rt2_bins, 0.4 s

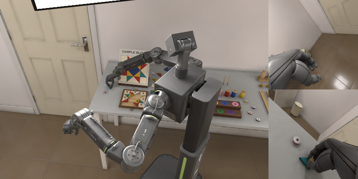R 678 -72 20, 0 0 -100, 87 50 0, 5, tips 13 31 105, 20 49 105, 5 48 105, -8 34 54, -18 33 49. L 360 520 247, 1 0 -100, -98 -21 0, 17, tips 13 -25 104, 20 -54 105, 5 -54 105, -8 -33 56, -18 -33 50. Base. Camera -379 920 1200, 48 -59 -65, -78 -63 -1

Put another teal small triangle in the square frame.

0 128 128 134 128 128 128 255 128 128 128 128 127 128 128 127 127 128 128 127 129 128 126 128 128 128 128 128 128 201 128 128 128 128 128 128 128 128 128 128 128 128 128 128 128 128 128 128
